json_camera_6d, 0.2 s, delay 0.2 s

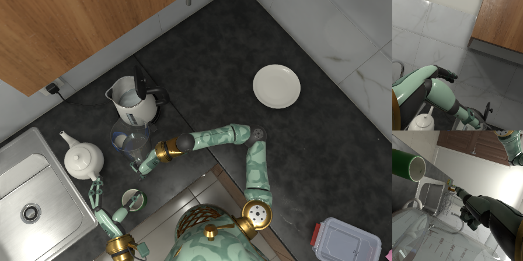R -207 96 941, -81 -17 56, -41 85 -34, 0, tips 55 81 66, 19 38 53, 4 39 47. L -188 139 723, 25 -81 52, 90 39 18, 81, tips 13 10 103, 18 -89 104, 3 -89 105. Camera 1191, 0 -24 -97
{"right": {"position": [-0.207, 0.096, 0.941], "rotation": [0.416, 0.505, 0.756, -0.408, 0.847, -0.341], "gripper": 0.000, "thumb": [0.055, 0.081, 0.066], "index": [0.019, 0.038, 0.053], "middle": [0.004, 0.039, 0.047]}, "left": {"position": [-0.188, 0.139, 0.723], "rotation": [0.347, -0.431, -0.833, 0.904, 0.389, 0.176], "gripper": 0.081, "thumb": [0.013, 0.010, 0.103], "index": [0.018, -0.089, 0.104], "middle": [0.003, -0.089, 0.105]}}

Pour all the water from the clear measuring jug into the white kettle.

{"right": {"position": [-0.243, 0.082, 0.937], "rotation": [0.356, 0.629, 0.691, -0.583, 0.728, -0.362], "gripper": 0.000, "thumb": [0.054, 0.080, 0.067], "index": [0.019, 0.040, 0.048], "middle": [0.004, 0.042, 0.044]}, "left": {"position": [-0.188, 0.139, 0.722], "rotation": [0.349, -0.429, -0.833, 0.904, 0.390, 0.177], "gripper": 0.081, "thumb": [0.013, 0.010, 0.103], "index": [0.018, -0.089, 0.104], "middle": [0.003, -0.089, 0.105]}}
